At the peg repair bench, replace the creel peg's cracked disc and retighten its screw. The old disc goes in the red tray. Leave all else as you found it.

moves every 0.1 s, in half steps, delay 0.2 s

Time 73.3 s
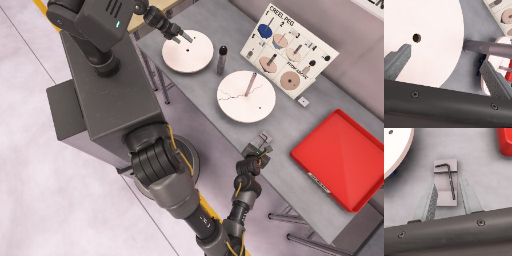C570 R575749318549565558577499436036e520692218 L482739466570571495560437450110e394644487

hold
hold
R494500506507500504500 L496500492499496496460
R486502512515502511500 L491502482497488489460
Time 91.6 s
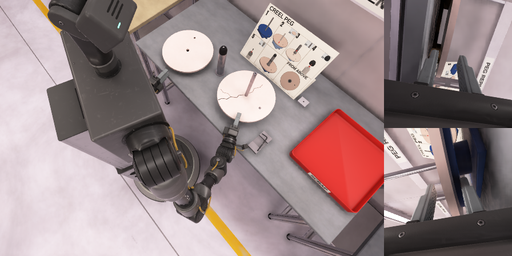C570 R552755362537497593500600503038e493724251 L457762434562500579500400500031e374717390

hold
hold
hold
hold
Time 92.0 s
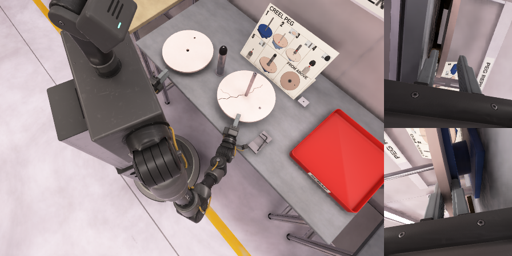C570 R552756362537498593500600502012e493724251 L457762434562500579500400500031e374717390

hold
hold
R500490500
R500484500507500498500
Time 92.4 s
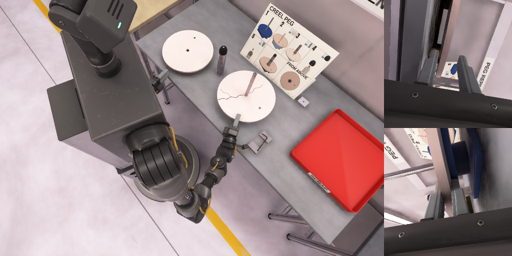C570 R552756362537499593499600501012e493724251 L457762434562500579500400500031e374717390

R500476500508500496500
R500468500508502494500
R500462500
R500460500
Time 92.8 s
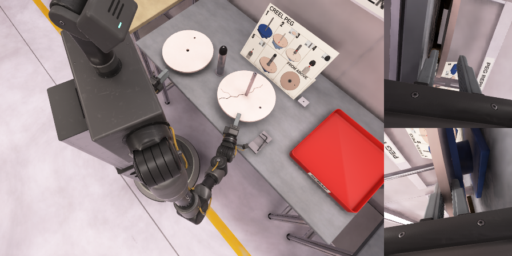C570 R552753362537499593500600501013e493724250 L457762434562500579500400500031e374717390

R500460500
R500462500e506498489
R502458501
R500448500
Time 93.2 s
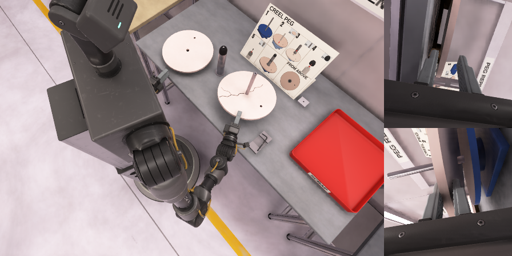C570 R552747362538500593500600500016e493723247 L457762434562500579500400500031e373717390

R500438500
R501430498
R493496496501500498500
hold
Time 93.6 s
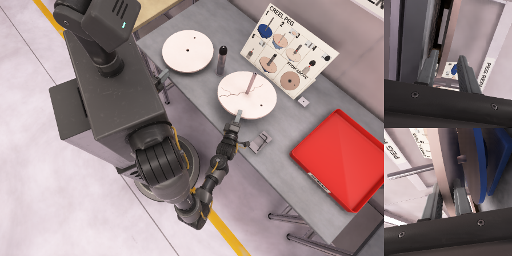C570 R552744362538504593498600497026e493722245 L458762434561500579500400500031e373717390

hold
hold
hold
R495494496
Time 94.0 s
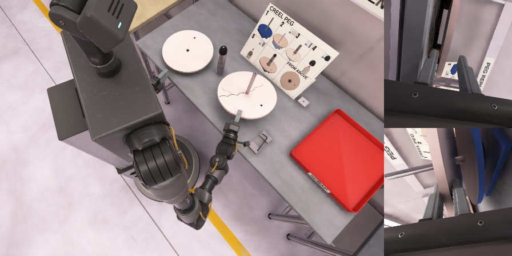C570 R552745362538506592499600494015e494722245 L457762434562500579500400500031e373717390

R495496496
R494496498
R496498499
R496500499
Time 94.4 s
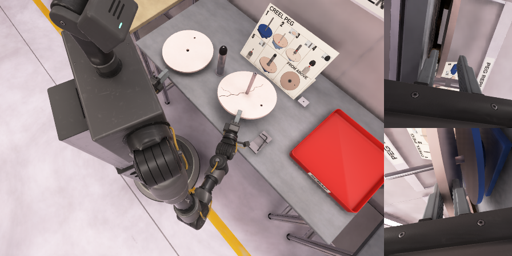C570 R552746362538505592499600495015e493723246 L457762434562500579500400500031e373717390

R496502499
hold
R498498499
R498498499504498499500
